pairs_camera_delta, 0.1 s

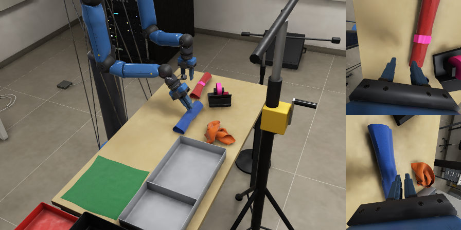R 88 -44 1836, 57 78 26, 73 -33 -60, 12. L 84 -220 2035, 5 79 60, 89 24 -39, 40. Base. Camera 1165, -6 -80 -60

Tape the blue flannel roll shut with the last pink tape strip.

R: position x=+1 y=+0 z=-1 rotation rx=-0.4 ry=-0.8 rz=-0.1 | L: position x=+1 y=+0 z=+0 rotation rx=-0.3 ry=+0.4 rz=-0.5 | base forward=+0 left=+0 turn_left=+0.0
